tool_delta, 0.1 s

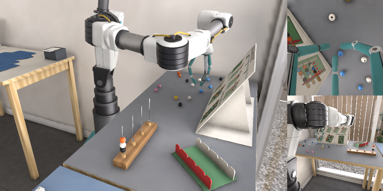R 274 411 1027, -1 100 0, -9 0 100, 27, tips 0 -20 199, 17 10 199, -17 10 199. Base. Camera 1283, 0 43 91, 100 0 0

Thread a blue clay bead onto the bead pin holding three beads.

R476533521500499500501t500500500i499500500m500500500 B500500500
